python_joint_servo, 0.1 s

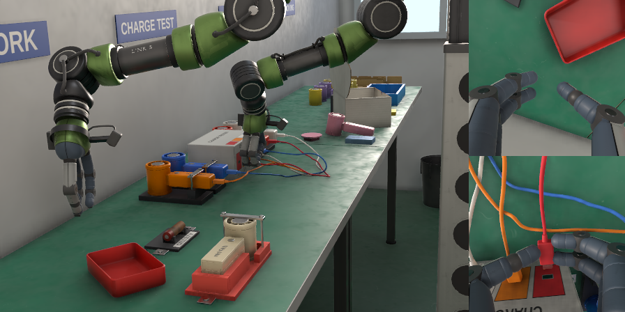R joints -20 -3 76 -36 -86 -63, 405 -166 839, 4 4 -100, -1 100 4, 12, tips 0 -15 128, 12 13 130, -12 13 130. L joints 14 20 60 -40 -86 -80, 536 409 916, -1 -1 -100, -34 94 0, 24, tips 0 21 146, 12 -20 146, -12 -21 147. Torso joints 835. Base. Camera -116 1325 1263, 35 -90 -24, -94 -35 -5
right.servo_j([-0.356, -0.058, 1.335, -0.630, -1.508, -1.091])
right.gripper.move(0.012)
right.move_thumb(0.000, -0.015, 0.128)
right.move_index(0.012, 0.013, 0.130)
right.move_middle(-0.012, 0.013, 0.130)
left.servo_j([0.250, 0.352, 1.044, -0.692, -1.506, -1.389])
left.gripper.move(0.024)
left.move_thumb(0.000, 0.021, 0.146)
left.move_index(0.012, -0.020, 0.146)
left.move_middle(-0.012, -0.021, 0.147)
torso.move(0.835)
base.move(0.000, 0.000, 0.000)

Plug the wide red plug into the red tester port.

right.servo_j([-0.340, -0.040, 1.320, -0.618, -1.505, -1.114])
right.gripper.move(0.000)
right.move_thumb(0.000, -0.007, 0.123)
right.move_index(0.012, 0.006, 0.126)
right.move_middle(-0.012, 0.006, 0.126)
left.gripper.move(0.025)
left.move_index(0.012, -0.019, 0.147)
left.move_middle(-0.012, -0.020, 0.147)
